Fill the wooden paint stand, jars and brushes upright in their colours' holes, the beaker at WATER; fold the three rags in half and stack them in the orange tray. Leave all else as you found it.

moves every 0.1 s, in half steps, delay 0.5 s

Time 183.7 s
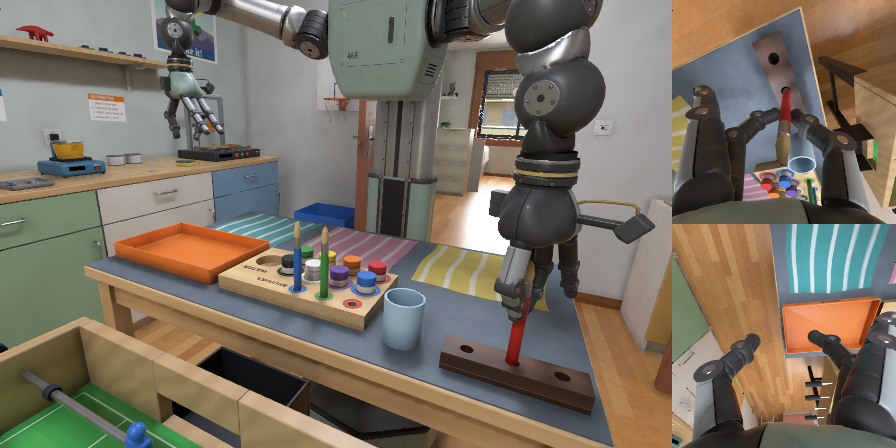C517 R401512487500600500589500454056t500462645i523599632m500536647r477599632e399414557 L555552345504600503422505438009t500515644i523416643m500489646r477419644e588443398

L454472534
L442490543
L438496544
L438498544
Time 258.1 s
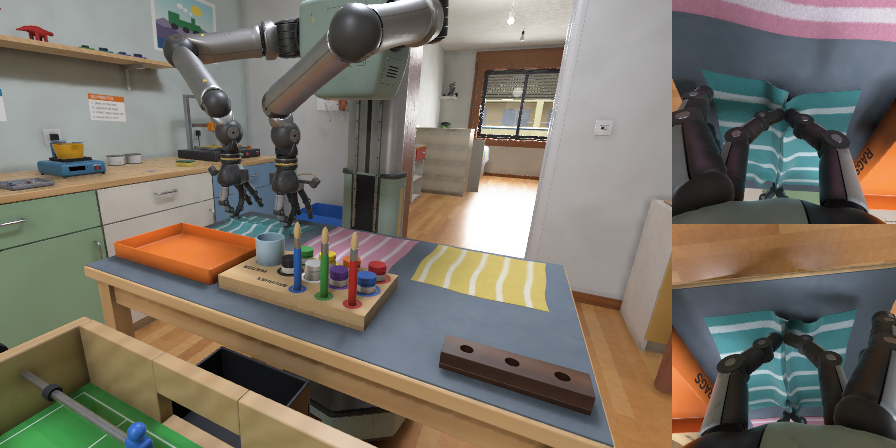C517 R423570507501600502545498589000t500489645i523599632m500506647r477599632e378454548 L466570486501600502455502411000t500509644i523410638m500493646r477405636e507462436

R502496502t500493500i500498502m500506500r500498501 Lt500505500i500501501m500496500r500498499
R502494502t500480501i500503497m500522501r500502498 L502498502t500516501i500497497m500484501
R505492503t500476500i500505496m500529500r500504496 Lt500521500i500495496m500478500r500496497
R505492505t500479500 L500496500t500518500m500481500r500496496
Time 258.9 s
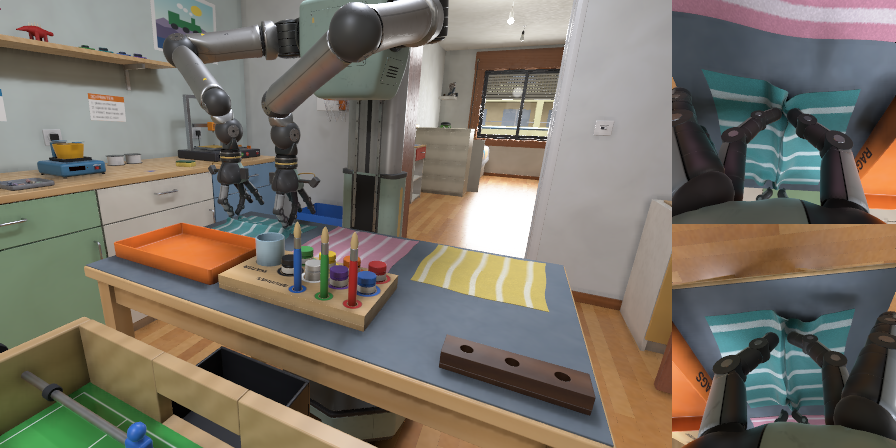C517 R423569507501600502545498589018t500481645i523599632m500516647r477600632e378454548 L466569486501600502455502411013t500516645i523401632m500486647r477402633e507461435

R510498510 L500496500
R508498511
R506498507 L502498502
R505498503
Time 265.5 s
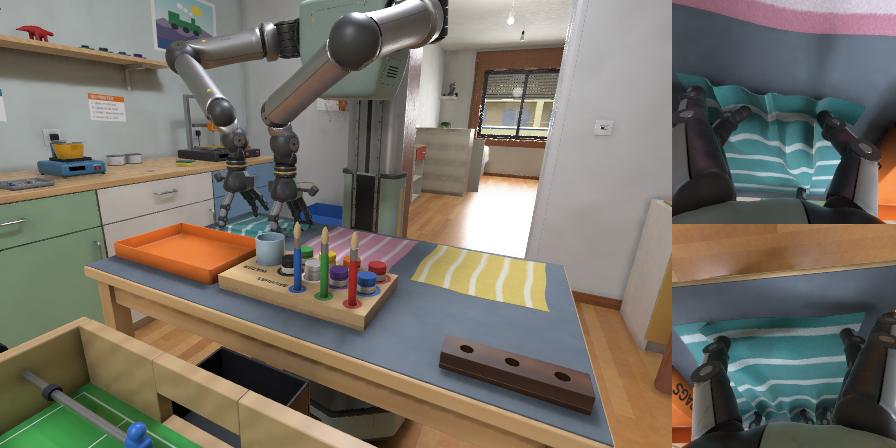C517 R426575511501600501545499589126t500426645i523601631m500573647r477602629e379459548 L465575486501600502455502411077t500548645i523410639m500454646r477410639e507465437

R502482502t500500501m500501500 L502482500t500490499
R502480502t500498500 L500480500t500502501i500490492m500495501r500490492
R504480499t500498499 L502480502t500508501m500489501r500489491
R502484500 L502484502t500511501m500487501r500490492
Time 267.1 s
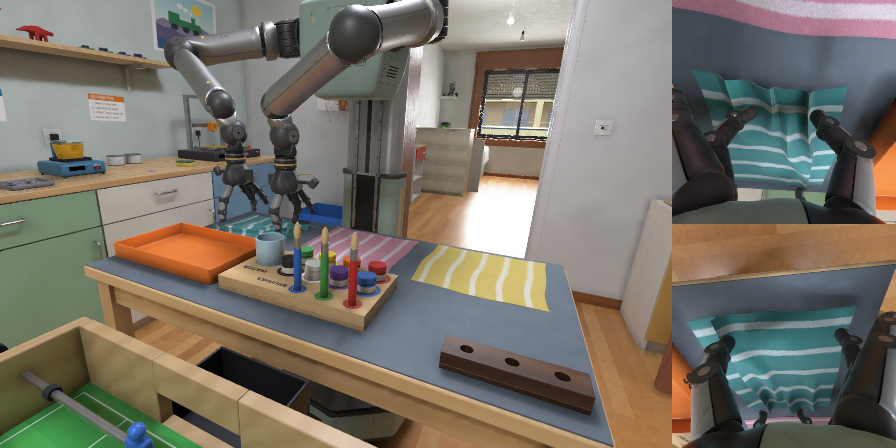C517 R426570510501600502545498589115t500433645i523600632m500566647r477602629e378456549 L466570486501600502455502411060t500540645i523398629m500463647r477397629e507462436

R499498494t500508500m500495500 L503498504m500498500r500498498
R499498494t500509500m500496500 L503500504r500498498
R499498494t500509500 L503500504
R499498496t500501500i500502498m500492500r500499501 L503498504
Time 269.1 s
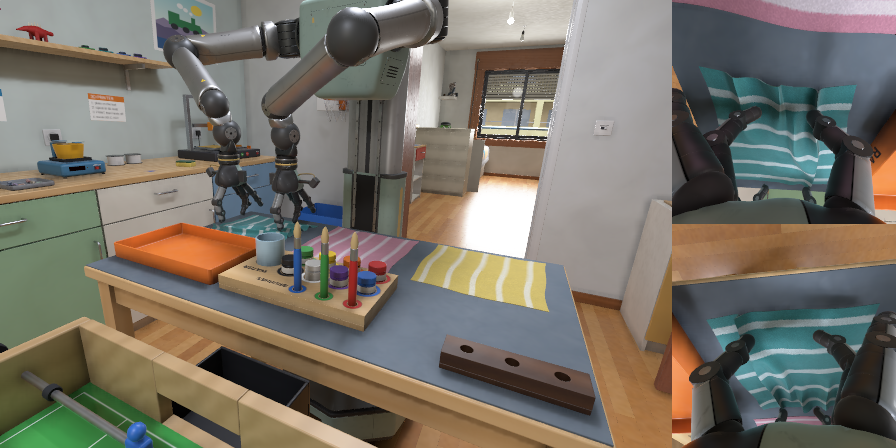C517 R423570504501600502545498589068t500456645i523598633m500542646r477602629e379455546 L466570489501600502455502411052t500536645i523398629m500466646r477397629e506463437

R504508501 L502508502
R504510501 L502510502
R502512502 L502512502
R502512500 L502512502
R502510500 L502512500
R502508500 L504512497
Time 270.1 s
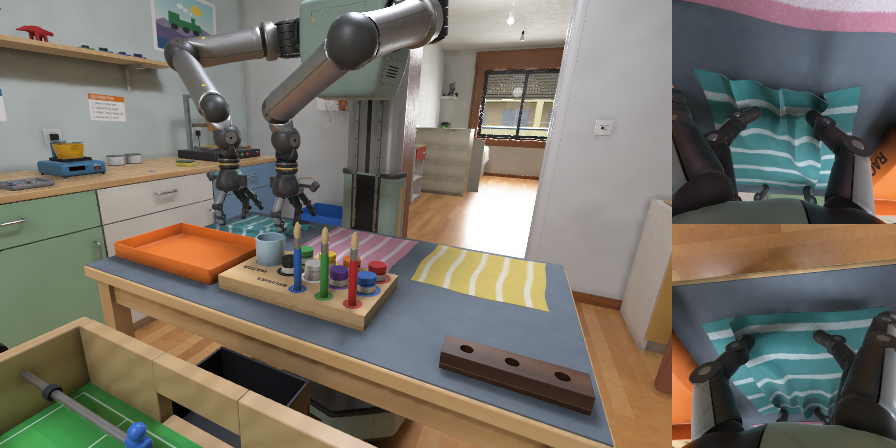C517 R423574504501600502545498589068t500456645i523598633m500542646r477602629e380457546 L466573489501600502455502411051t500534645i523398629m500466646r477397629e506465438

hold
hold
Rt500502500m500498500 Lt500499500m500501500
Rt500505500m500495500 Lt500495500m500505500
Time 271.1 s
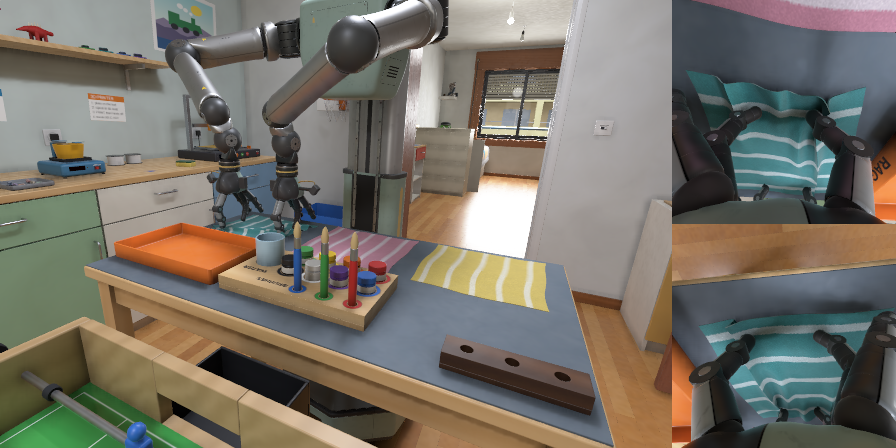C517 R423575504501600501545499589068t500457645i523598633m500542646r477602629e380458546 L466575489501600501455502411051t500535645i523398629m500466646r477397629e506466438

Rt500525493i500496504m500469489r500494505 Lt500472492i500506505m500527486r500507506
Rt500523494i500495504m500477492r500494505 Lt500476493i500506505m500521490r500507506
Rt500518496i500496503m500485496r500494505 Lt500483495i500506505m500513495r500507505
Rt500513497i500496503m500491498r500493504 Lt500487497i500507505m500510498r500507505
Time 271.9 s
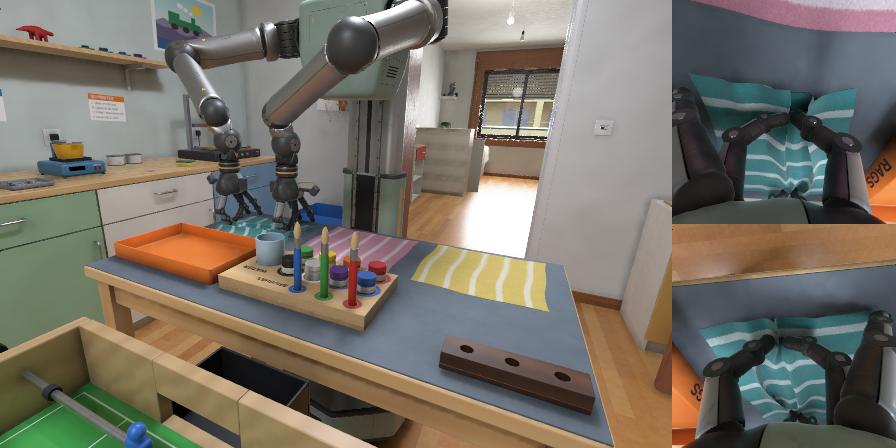C517 R423576504501600501545498589002t500484640i523593637m500503637r477596635e380459545 L466576489501600502455502411000t500514640i523403634m500500637r477403634e506467438

Rt500505499i500499500m500499502r500493503 Lt500508503m500481507r500487491
Rt500504499m500500502r500494503 Lt500509503m500480506r500488491
Rt500503499m500501502 Lt500509503m500483504r500493494
Rt500503500i500496502m500501502r500499501 Lt500508502i500496497m500486503
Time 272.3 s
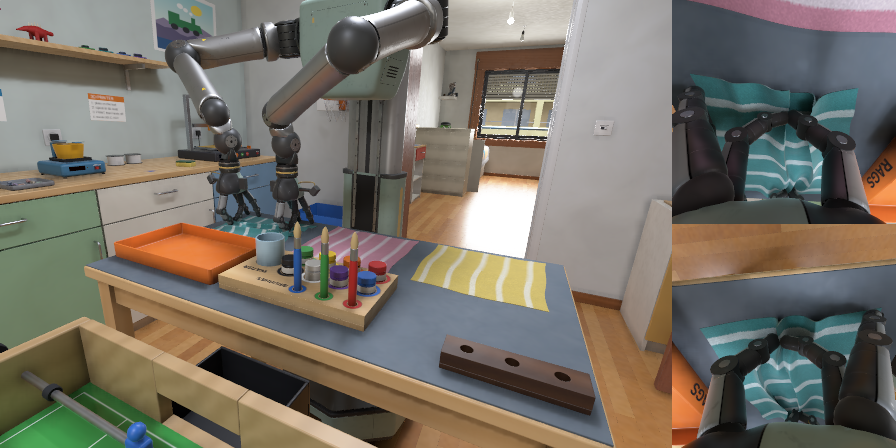C517 R423576504501600502545498589000t500487642i523590640m500503640r477588640e380459545 L466576489501600502455502411000t500511642i523411640m500499640r477411640e506466438

Rt500502500m500501501r500503499 Lt500508502m500488502r500496496
Rt500501500i500497501m500502501r500506497 Lt500508502i500496496m500489502r500496496
Ri500502499r500508496 Li500497497m500491502
Ri500505497m500502501r500509495
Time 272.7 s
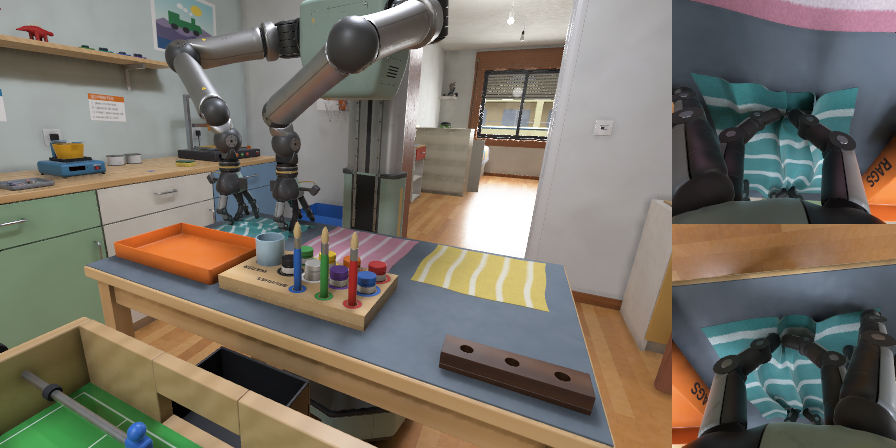C517 R423575504501600501545498589000t500487643i523588641m500505642r477579644e380459545 L466575489501600502455502411011t500515644i523403634m500487646r477401632e506466438

Rt500500501i500507496r500508495 Lm500494502
Rt500499501i500507496m500502501r500507495 Li500499499m500495502
Ri500506496m500502501r500507496
Ri500505496r500506496 Lm500496502
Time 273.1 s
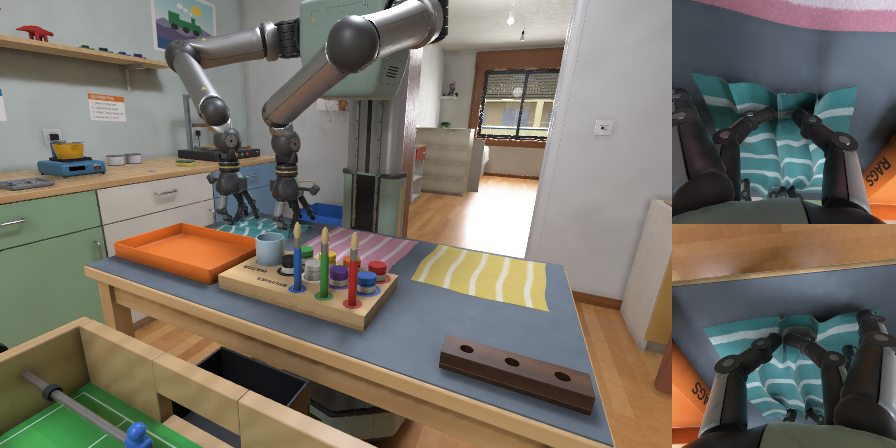C517 R423575504501600501545498589001t500488644i523584642m500507644r477581644e380459545 L466575489501600502455502411021t500518645i523400632m500480647r477401632e506466438

Ri500505495r500504497 Lm500497502
Ri500507494r500504497
Rr500506495 Lm500497502
Ri500507494 Lm500498502
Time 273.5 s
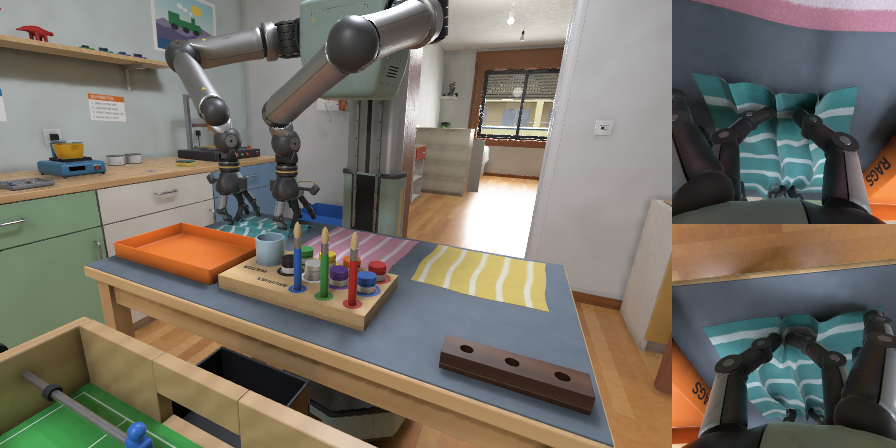C517 R423575504501600501545499589003t500488644i523592638m500509645r477590638e380459545 L466575489501600502455502411022t500519645i523398629m500480647r477401633e506466438

Rt500504499i500505496m500493498r500503497 Lt500504501
Rt500509496i500502498m500486493r500499500 Lt500503501m500498501
Rt500514494i500498502m500480490r500497502 Lt500502501m500499501
Ri500495503r500496503
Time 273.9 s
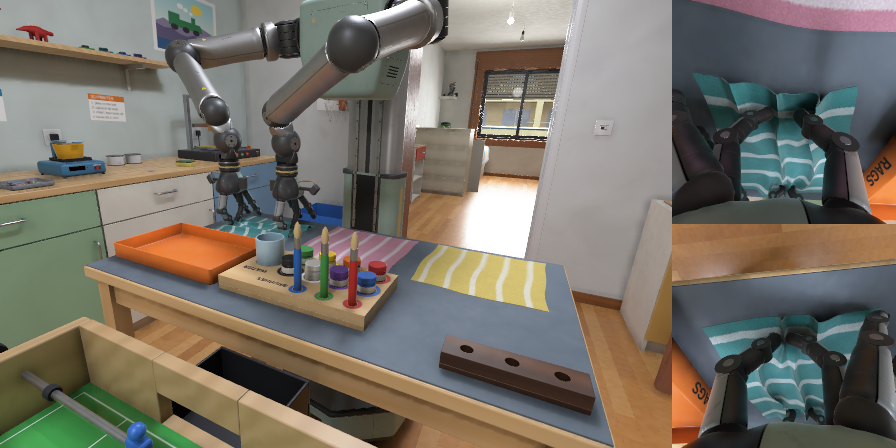C517 R423575504501600501545499589004t500488644i523594636m500509645r477594636e380459545 L466575489501600502455502411022t500520645i523397629m500480647r477401633e506466438

Ri500496503r500498502 Lt500501501
Ri500495503r500499501 Lm500500501
Ri500494504 Lt500500501
Ri500496503r500499501 Lm500501500
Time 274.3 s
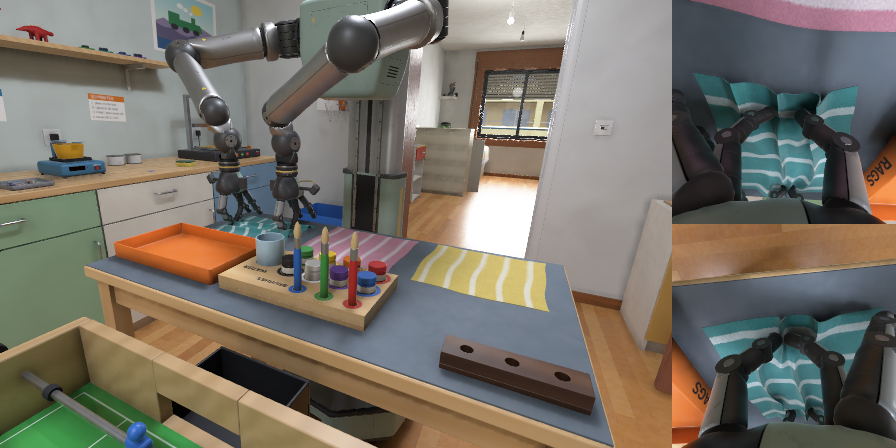C517 R423575504501600501545499589000t500489644i523597634m500507645r477596635e380459545 L466575489501600502455503411023t500521645i523397629m500481647r477401633e506466438

Ri500496502 Lt500499500
Ri500498501 Lm500502500
Lm500503499
Ri500498501
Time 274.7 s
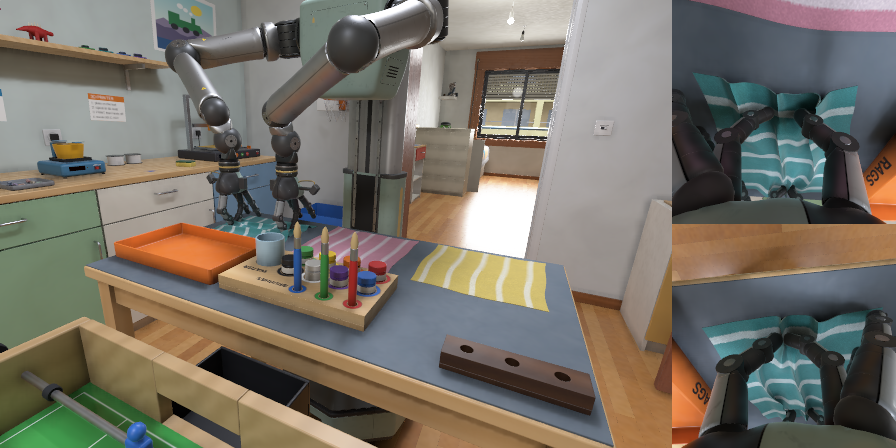C517 R423575504501600501545499589000t500490644i523591638m500506645r477590639e380459545 L466575489501600502455502411022t500521646i523397629m500481648r477401633e506466438

Lt500499499m500504499
R502498500500500500500i500497501 L502498500
Lm500504499
Rt500513494i500497501
Ri500496502 Lm500500499
Lm500499500
Ri500497501
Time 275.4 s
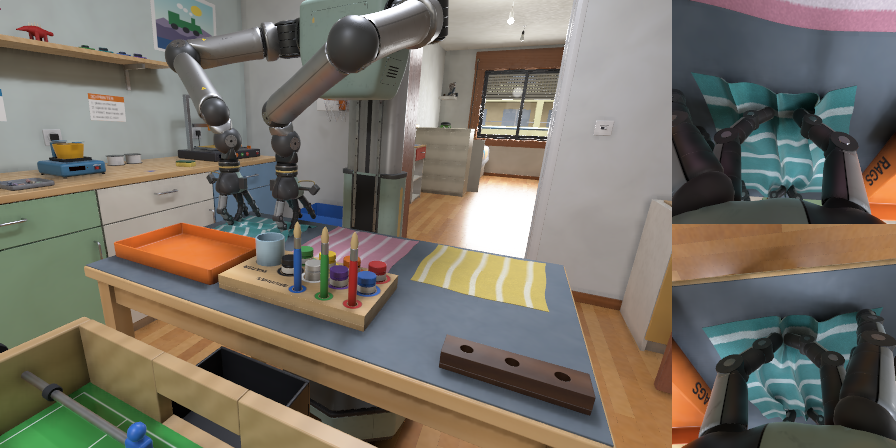C517 R423575504501600501545499589000t500490644i523584643m500506645r477589640e380459545 L466575489501600502455502411021t500520645i523397629m500481647r477401633e506466438

R502498502 L502500502
R502496502
R502494502
R502492500
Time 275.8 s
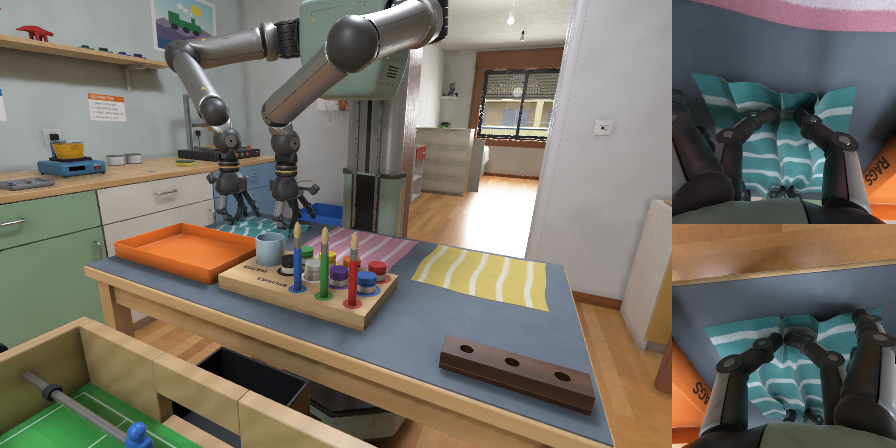C517 R423575504501600501545498589000t500490644i523580644m500507645r477589640e380458545 L466575489501600502455502411017t500519645i523397629m500485646r477401633e506466438

R502490500
R502490500
R502490502
R502490502
R502490500
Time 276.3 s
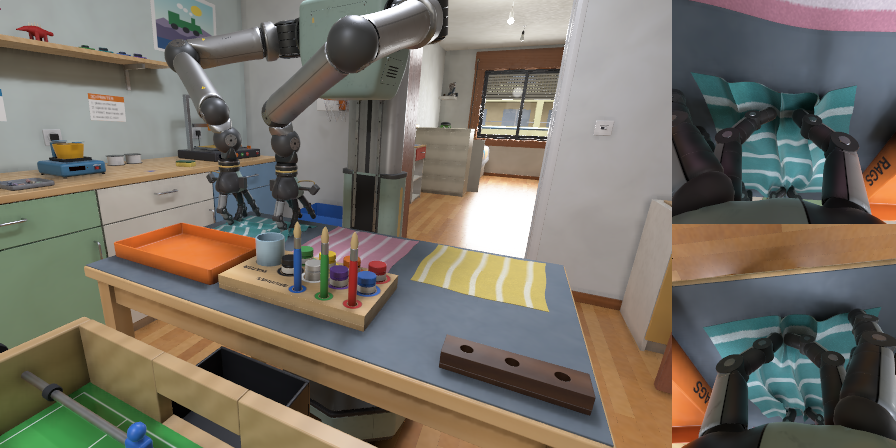C517 R423575504501600501545498589000t500490644i523577645m500507645r477589640e380458546 L466575489501600502455502411018t500519645i523397629m500484646r477401633e506466438

R502490500
R502490502
hold
hold
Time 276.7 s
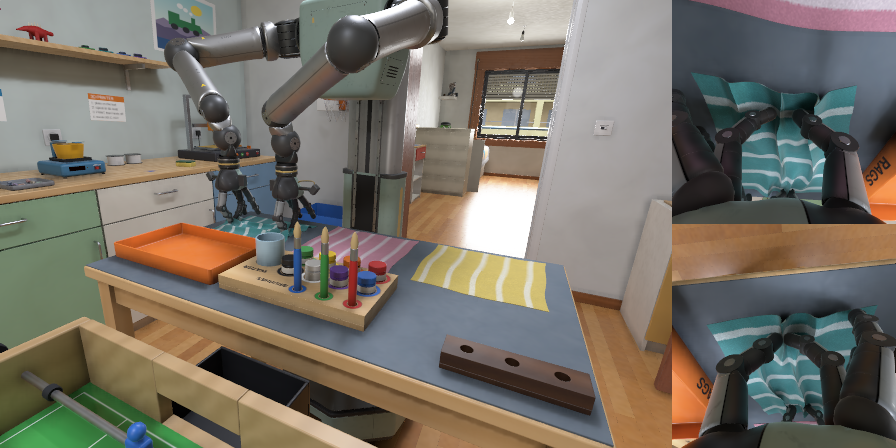C517 R423573504501600501545498589000t500490644i523577645m500507645r477589640e380457546 L466575489501600502455502411018t500519645i523397629m500484646r477401633e506466438

R504498499
hold
hold
hold
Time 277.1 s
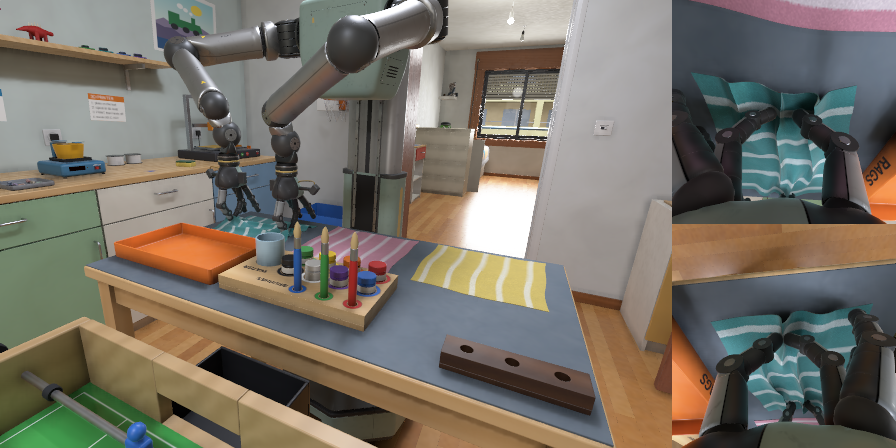C517 R423571504501600501545499589000t500490644i523577645m500507645r477589640e379456546 L466575489501600502455502411018t500519645i523397629m500484646r477401633e506466438

R502498502 L502500502
Rm500481490 L502502502
hold
hold
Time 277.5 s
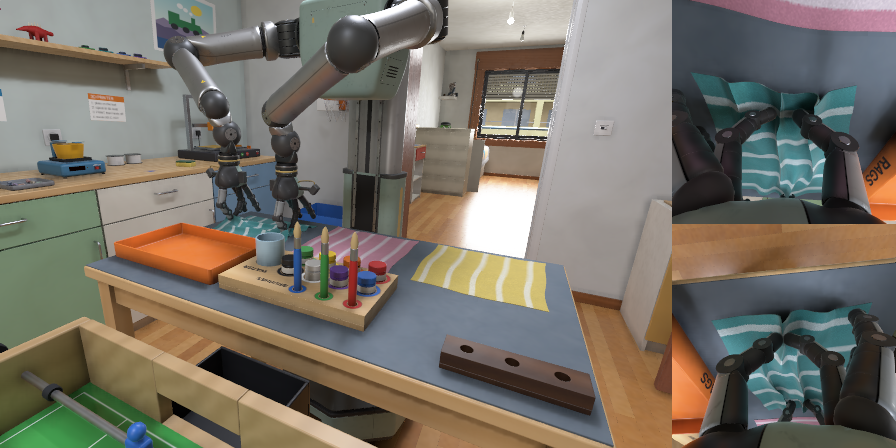C517 R423571504501600501545498589000t500490644i523577645m500507645r477589640e379456546 L466575489501600502455502411018t500519645i523397629m500484646r477401633e506466438

Lt500494500m500505500
hold
hold
hold
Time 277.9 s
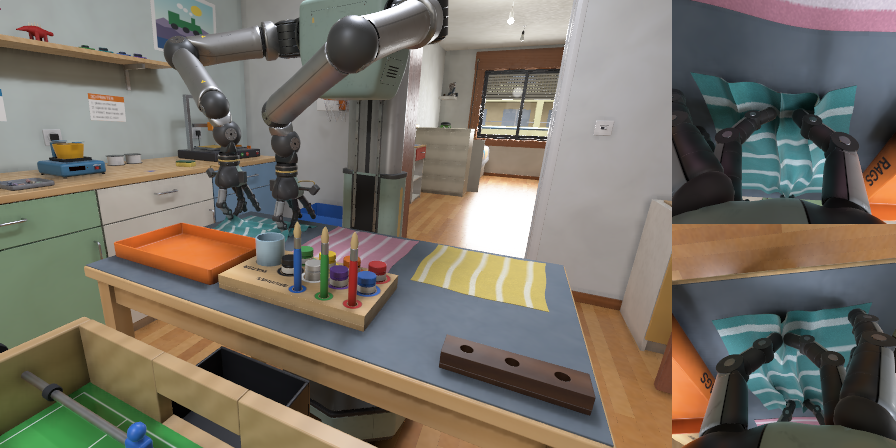C517 R423571504501600501545498589000t500490644i523577645m500507645r477589640e379456546 L466575489501600502455502411018t500519645i523397629m500484646r477401633e506466438

hold
Lt500496499
Lt500494499
Lt500493499
Lt500493499
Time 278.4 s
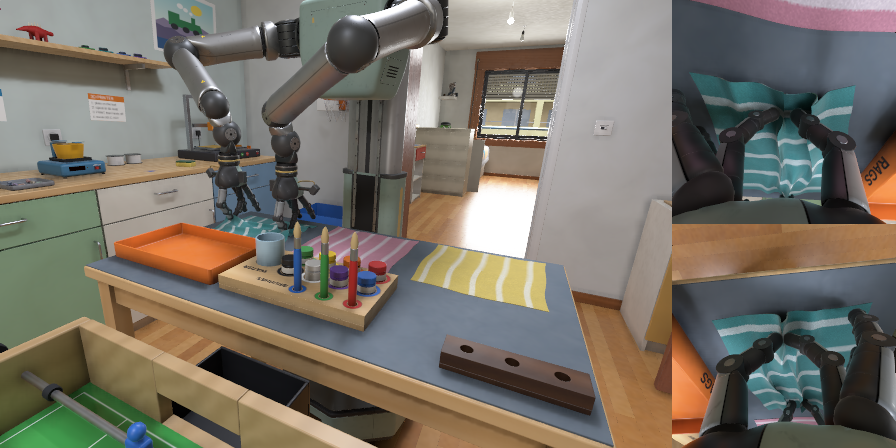C517 R423571504501600501545498589000t500490644i523577645m500507645r477589640e379456546 L466575489501600502455502411011t500516645i523397629m500488646r477401633e506466438

Lt500496500
Lt500500501
Lt500504500
Rt500513494 Lt500507500
Lt500510500
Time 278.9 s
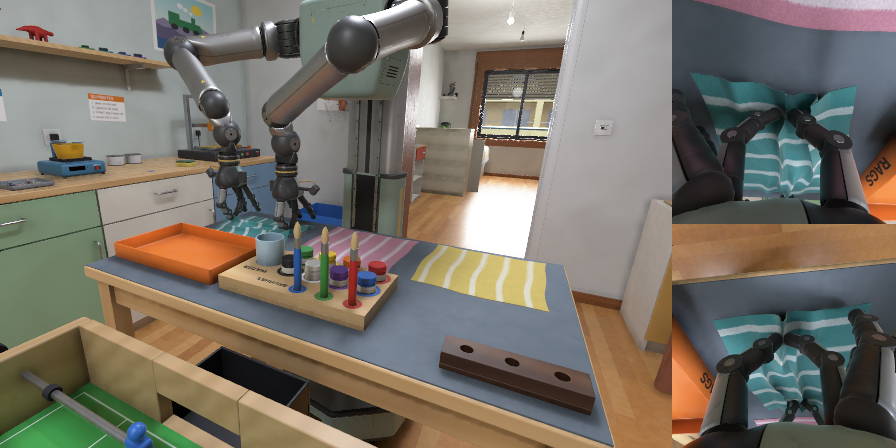C517 R423571504501600501545498589000t500490644i523577645m500507645r477589640e379456546 L466575489501600502455502411005t500511645i523397629m500489646r477401633e506466438

Lt500511501
Lt500510501
Lt500506502
Lt500500502
Lt500495503
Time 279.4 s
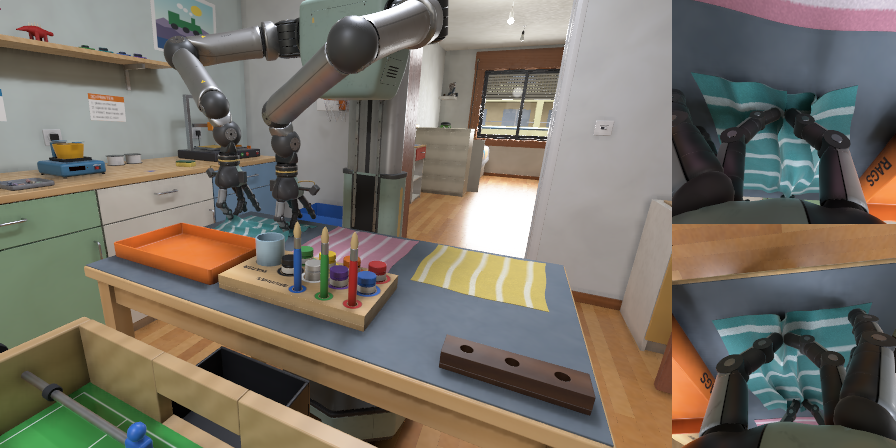C517 R423571504501600501545498589000t500490644i523577645m500507645r477589640e379456546 L466575489501600502455502411005t500511644i523397629m500489646r477401633e506466438

Lt500490502
Lt500487500
Lt500486498
Lt500487495
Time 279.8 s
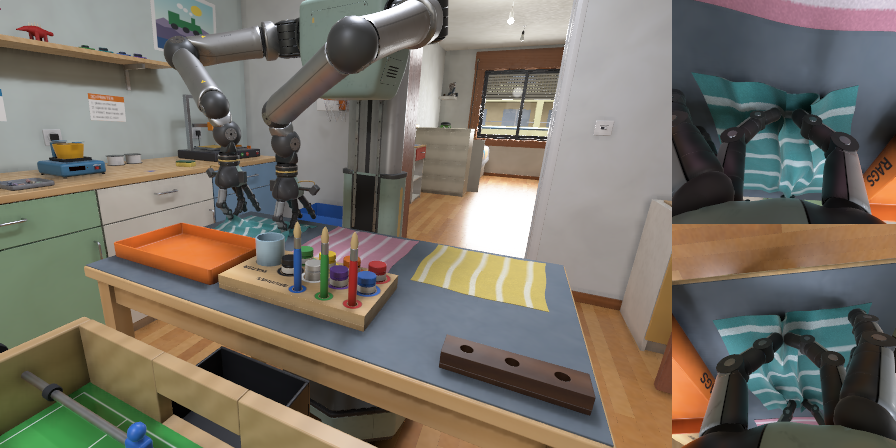C517 R423571504501600501545498589000t500490644i523577645m500507645r477589640e379456546 L466575489501600502455502411012t500519645i523397629m500489646r477401633e506466438

Lt500491493
Lt500502494
Lt500509496
Lt500507499
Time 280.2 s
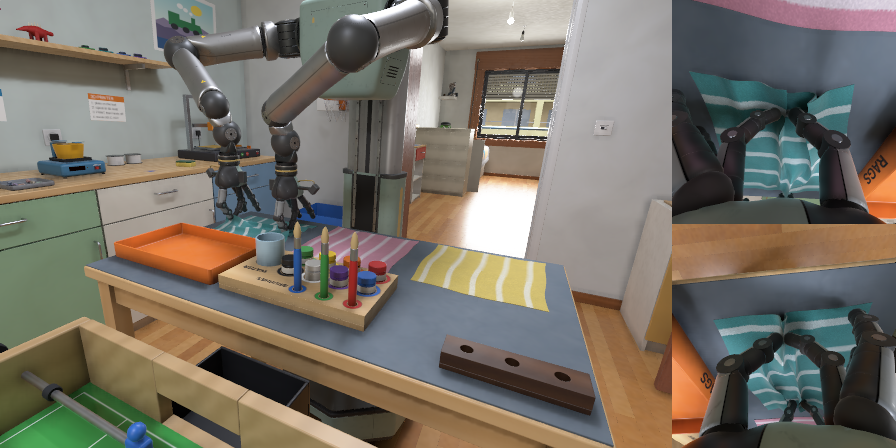C517 R423571504501600501545498589000t500490644i523577645m500507645r477589640e379456546 L466574488501600501455501411007t500513647i523397629m500489646r477401633e506466438

Lt500504502
Lt500502503
hold
hold
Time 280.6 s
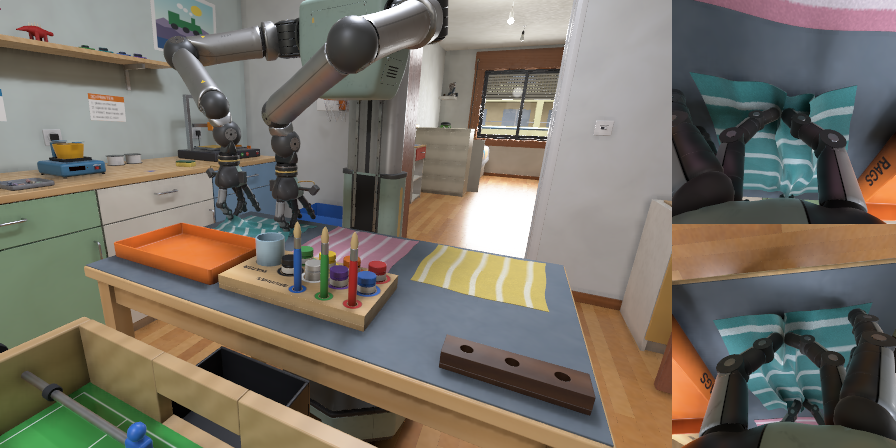C517 R423571504501600501545498589000t500490644i523577645m500507645r477589640e379456546 L466575489501600502455502411002t500507643i523397629m500488646r477401633e506466438

hold
Lt500500501
Lt500499502
hold
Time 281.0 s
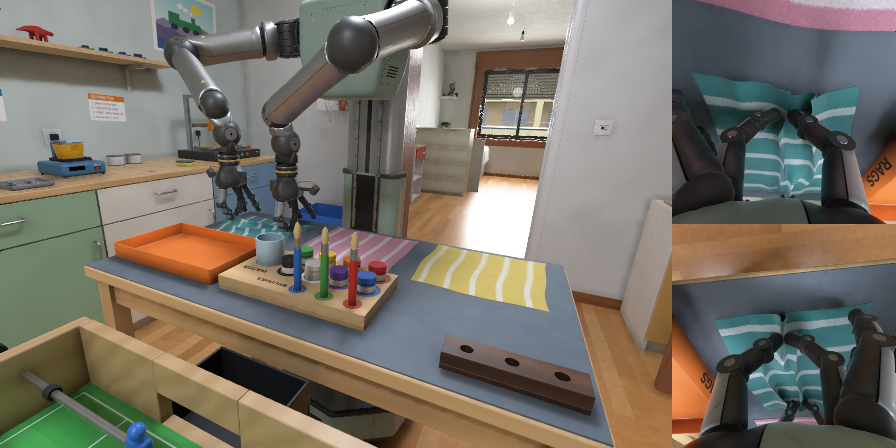C517 R423571504501600501545498589000t500490644i523577645m500507645r477589640e379456546 L466575489501600502455502411007t500513643i523397629m500489646r477401633e506466438

hold
hold
Lt500502500
Lt500503500
Lt500504499
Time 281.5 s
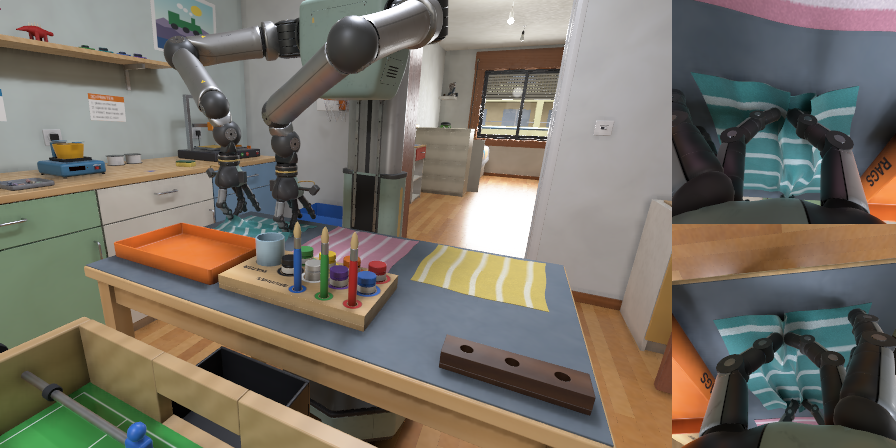C517 R423571504501600501545498589000t500490644i523577645m500507645r477589640e379456546 L466575489501600502455502411007t500513645i523397629m500489646r477401633e506466438

Lt500505499
hold
hold
Lt500500501
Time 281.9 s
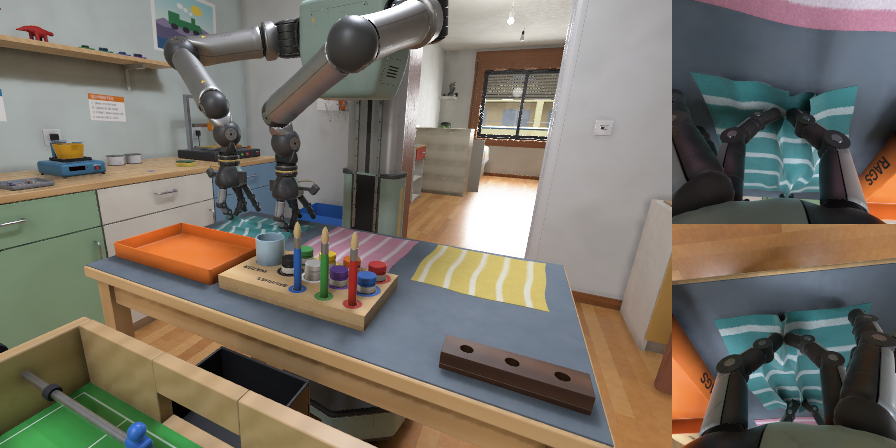C517 R423571504501600501545498589000t500490644i523577645m500507645r477589640e379456546 L466575489501600502455502411006t500512646i523397629m500489646r477401633e506466438

Lt500498501
Lt500497501
Lt500495501
Lt500494500
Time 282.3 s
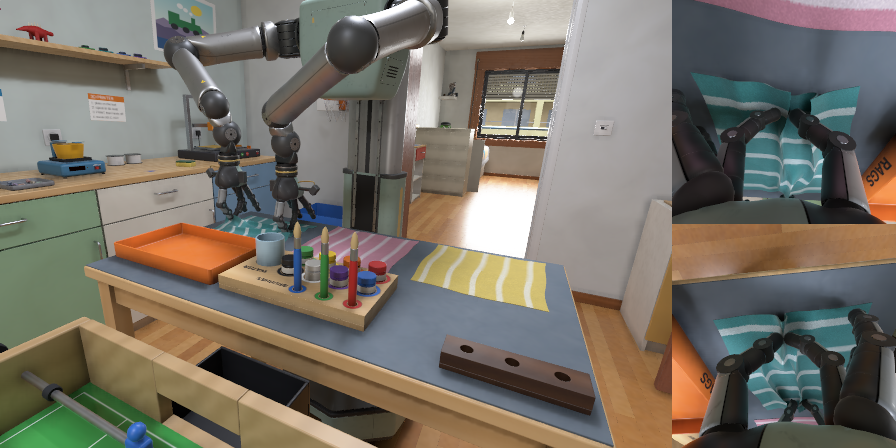C517 R423571504501600501545498589000t500490644i523577645m500507645r477589640e379456546 L466575489501600502455502411009t500516644i523397629m500489646r477401633e506466438

Lt500493500
Lt500493499
Lt500495498
Lt500498497
Lt500502497
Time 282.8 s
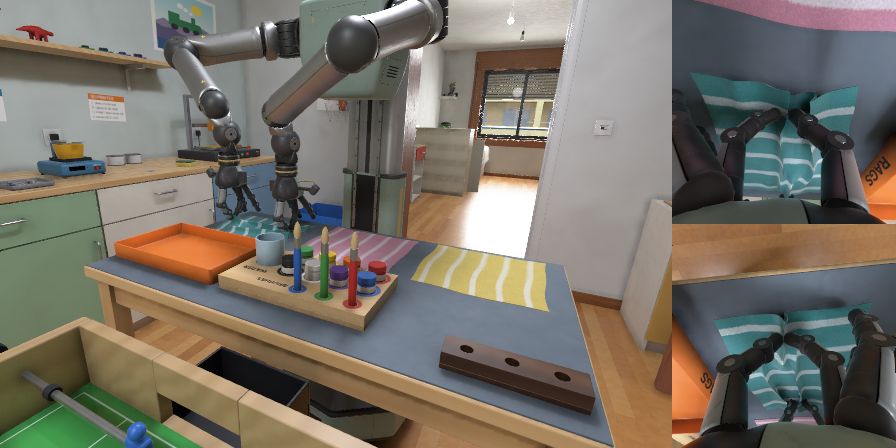C517 R423571504501600501545498589000t500490644i523577645m500507645r477589640e379456546 L466575489501600502455502411008t500514646i523397629m500489646r477401633e506466438

Lt500505498
Lt500504501
hold
hold
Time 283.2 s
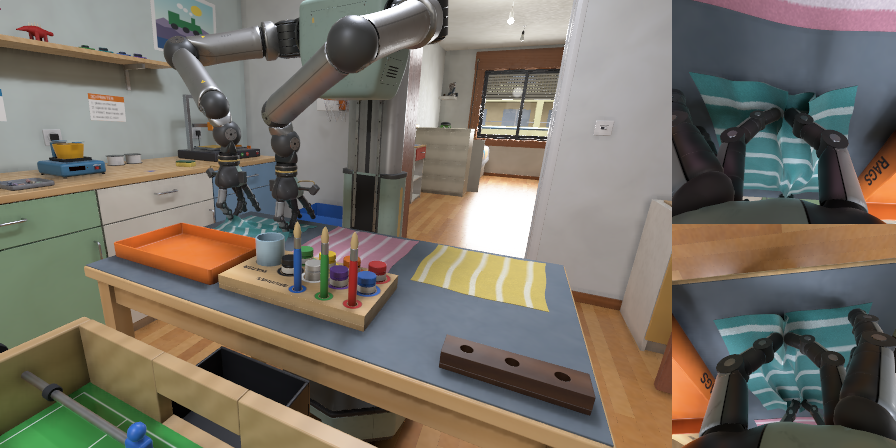C517 R423571504501600501545498589000t500490644i523577645m500507645r477589640e379456546 L466575489501600502455502411003t500509645i523397629m500489646r477401633e506466438

hold
Lt500500502
hold
hold
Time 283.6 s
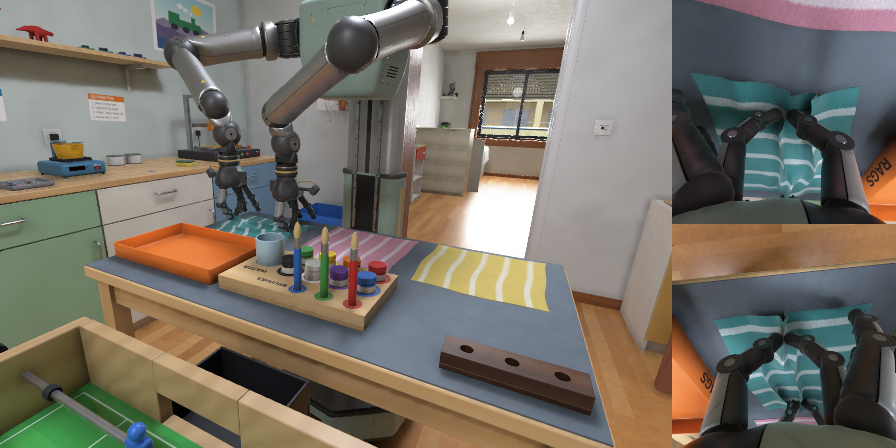C517 R423571504501600501545498589000t500490644i523577645m500507645r477589640e379456546 L466575489501600502455502411006t500513643i523397629m500490646r477401633e506466438

Lt500501502
Lt500502501
Lt500503500
Lt500504499
Lt500505499
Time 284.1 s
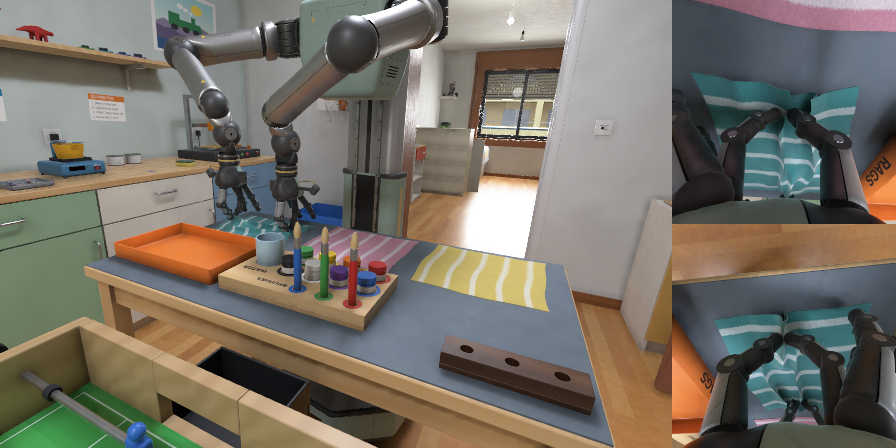C517 R423571504501600501545499589000t500490644i523577645m500507645r477589640e379456546 L466575489501600502455502411006t500512645i523397629m500489646r477401633e506466438

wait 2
Lt500501501
Lt500498501
Lm500497500r500498498
Lt500505500m500493500
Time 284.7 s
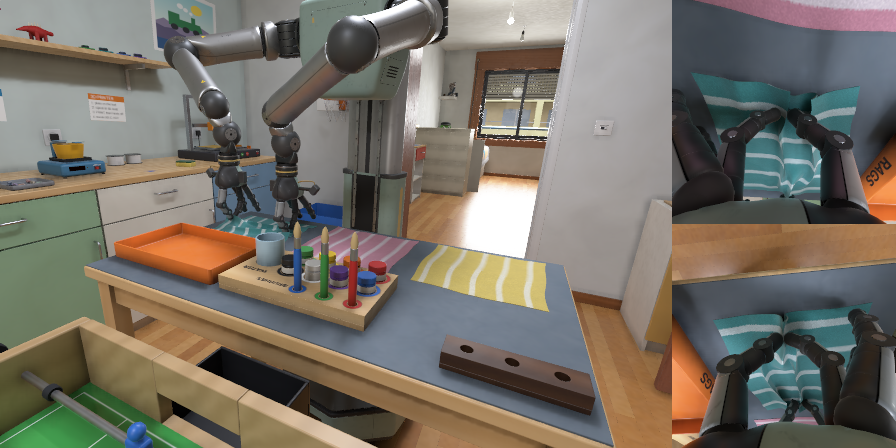C517 R423571504501600501545498589000t500490644i523577645m500507645r477589640e379456546 L466575489501600502455502411007t500513644i523397629m500489646r477401633e506466438

L502498502t500510500m500491500
L502494502t500515500m500489501r500495496
L502488500t500518500m500488501
L504486501t500509500m500492500r500496496
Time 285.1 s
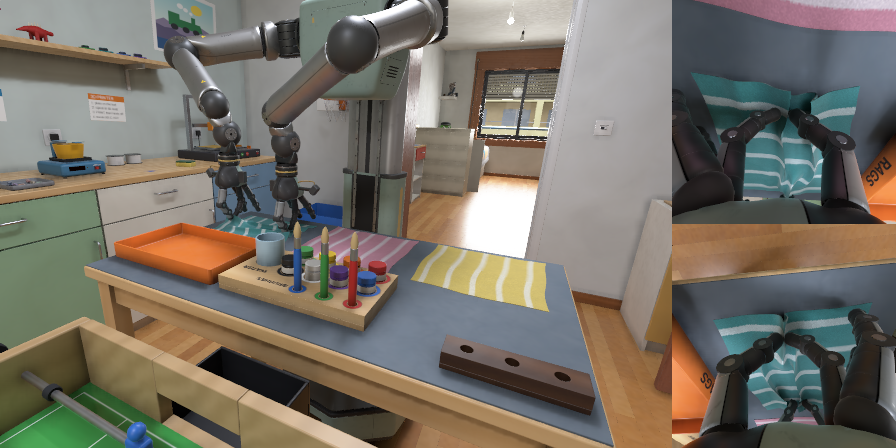C517 R423571504501600501545498589000t500490644i523577645m500507645r477589640e379456546 L466575489501600502455502411008t500515645i523397629m500489646r477401633e506466438

L505488503t500503500r500497497
L503490505502500500500r500497497
L506494507506500499500m500499500
L506496509505500497500
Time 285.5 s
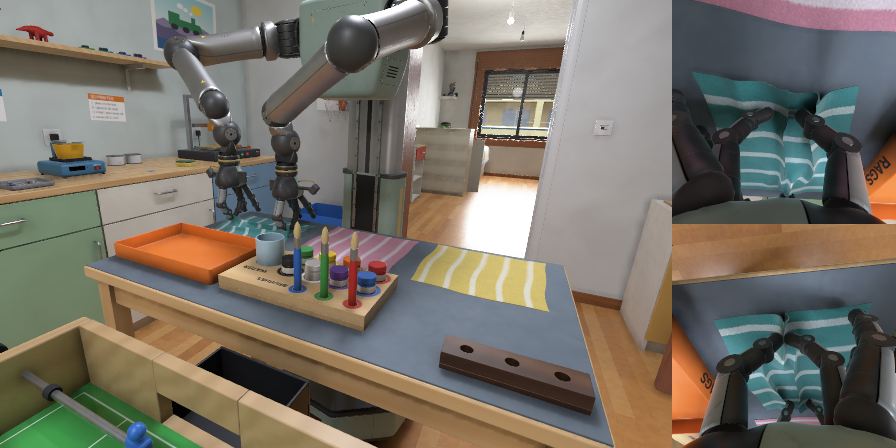C517 R423571504501600501545498589000t500490644i523577645m500507645r477589640e379456546 L466574489501600502455502411028t500524645i523397629m500479647r477401633e506466438

L508496509505500497500
L506496509505500497500r500496496
L506498507
L505498505502500500500
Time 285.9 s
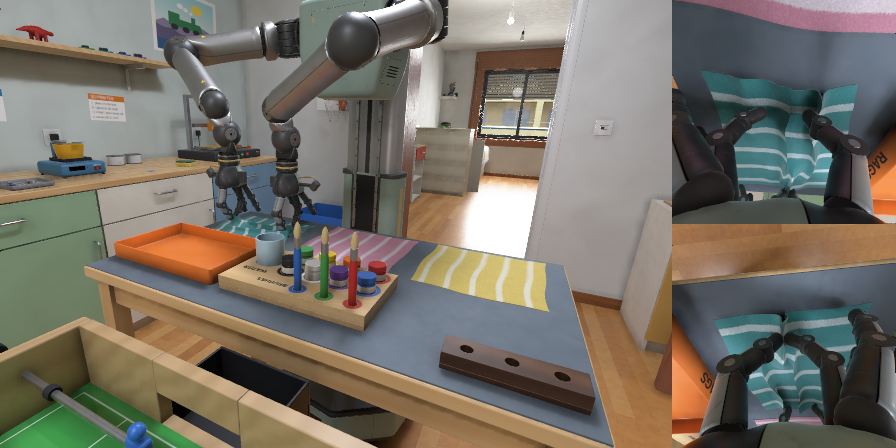C517 R423571504501600501545498589000t500490643i523577645m500507645r477589640e379456546 L466572490501600503455503411040t500530645i523397629m500473646r477400632e506465437

hold
hold
hold
hold
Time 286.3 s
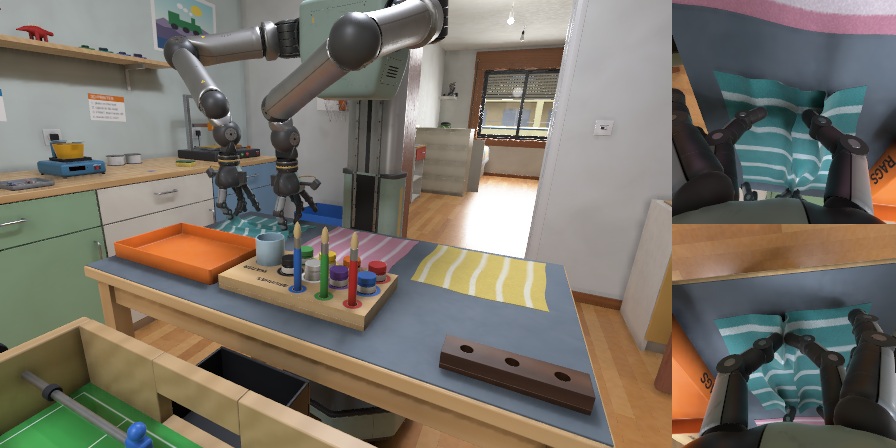C517 R423571504501600501545498589000t500490643i523577645m500507645r477589640e379456546 L467572491504600507455508411040t500530645i523397629m500472647r477400631e507465437

hold
hold
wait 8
Rt500513494
hold
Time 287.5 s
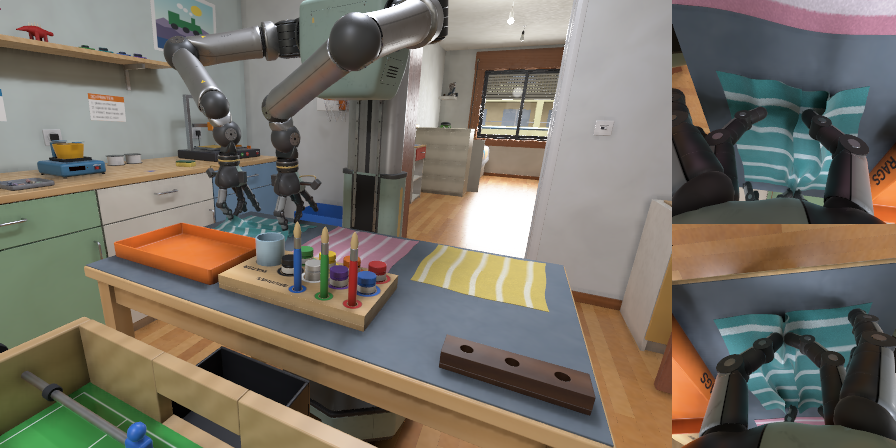C517 R423571504501600501545498589000t500490644i523577645m500507645r477589640e379456546 L468572492504600508455509411040t500530645i523397629m500472647r477400631e507465437

hold
hold
hold
hold
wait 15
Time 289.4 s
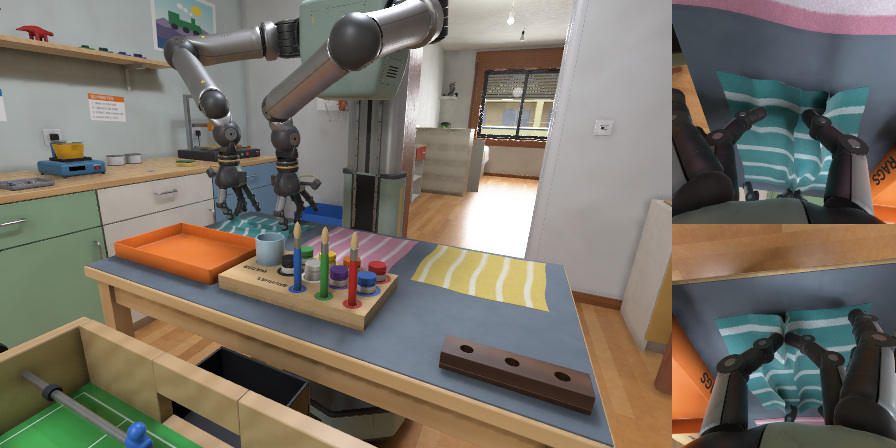C517 R423571504501600501545498589000t500490643i523577645m500508645r477589640e379456546 L468572492504600508455509411040t500530645i523397629m500472647r477400631e507465437

hold
hold
hold
hold
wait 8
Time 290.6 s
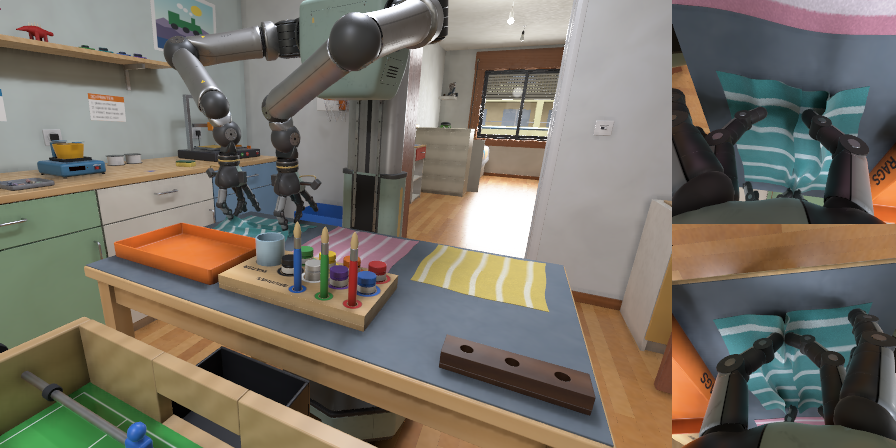C517 R423571504501600501545498589000t500490643i523577645m500508645r477589640e379456546 L468572492504600508455509411040t500530645i523397629m500472647r477400631e507465437

hold
hold
hold
hold
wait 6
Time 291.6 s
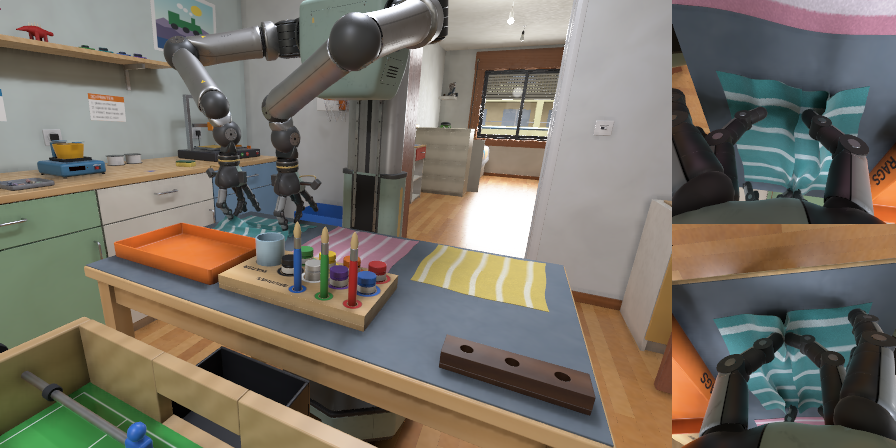C517 R423571504501600501545498589000t500490643i523577645m500507645r477589640e379456546 L468572492504600508455509411040t500530645i523397629m500472647r477400631e507465437

hold
hold
hold
hold
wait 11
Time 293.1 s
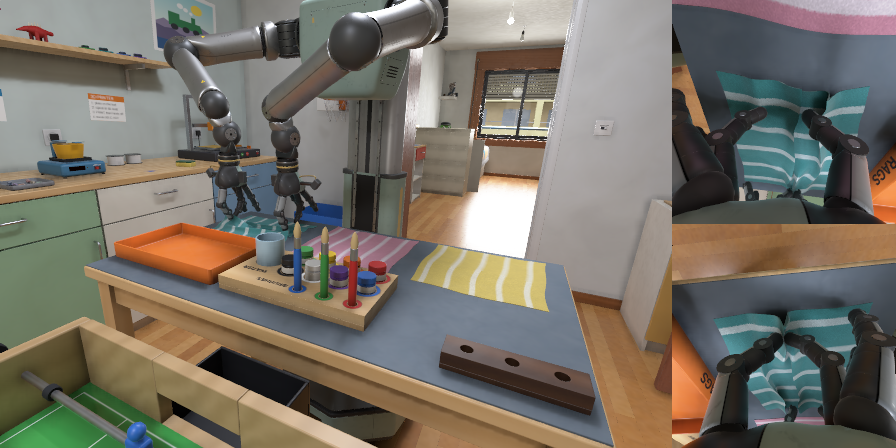C517 R423571504501600501545498589000t500490643i523577645m500507645r477589640e379456546 L468572492504600508455509411040t500530645i523397629m500472647r477400631e507465437

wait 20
L502502500
L502504500498500500500
L502508502496500503500
L502510502495500503500
L502510502495500503500
L502510500495500503500
L502508500
L502506500498500500500
